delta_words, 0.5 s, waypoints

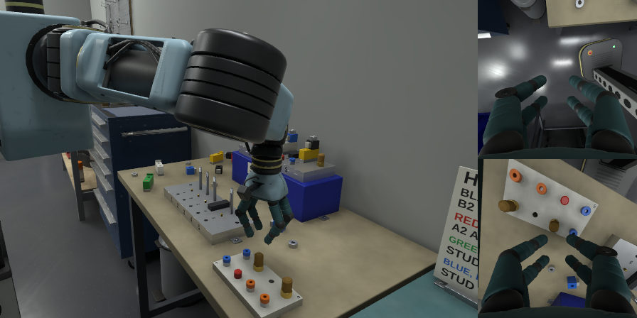R 60 345 605, 0 100 0, -83 0 55, 26, tips 19 -21 131, 19 21 131, -19 21 131, -19 -21 131. L -549 257 1121, 0 100 0, 46 0 -89, 32, tips 19 24 131, 19 -24 131, -19 -24 131, -19 24 131. Base. Camera 1288, 1 30 95, 100 -2 0

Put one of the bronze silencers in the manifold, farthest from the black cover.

R right 1 down 22 near 8 ccw 2 open 1t500500500i500501500m500501500r500499500 L tipaway 0 open 1t500500500i500500500m500500500r500500500 B500500500
